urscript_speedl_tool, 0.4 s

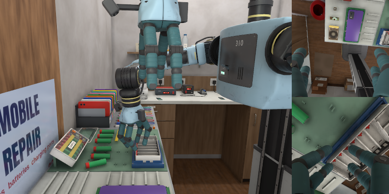R -30 290 655, 10 99 5, 71 -11 70, 27, tips 19 -21 131, 19 21 131, -19 21 131, -19 -22 131. L 20 37 371, 0 100 0, -12 0 99, 112, tips 19 66 131, 19 -66 131, -19 -66 131, -19 66 131. Base. Camera 351, 0 20 98, 100 -1 0

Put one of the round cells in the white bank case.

speedl(in_tool([0.034, -0.064, -0.006, 0.04, 0.05, -0.71]), a=5) # right
rq_move(194) # right
set_thumb([0.000, 0.000, 0.000]) # right
set_index([0.000, 0.000, 0.000]) # right
set_middle([0.000, 0.000, 0.000]) # right
set_ring([0.000, 0.000, 0.000]) # right
speedl(in_tool([0.000, 0.000, 0.000, 0.00, 0.00, 0.00]), a=5) # left
rq_move(0) # left
set_thumb([0.000, 0.000, 0.000]) # left
set_index([0.000, 0.000, 0.000]) # left
set_middle([0.000, 0.000, 0.000]) # left
set_ring([0.000, 0.000, 0.000]) # left
set_base([0.000, 0.000, 0.000])
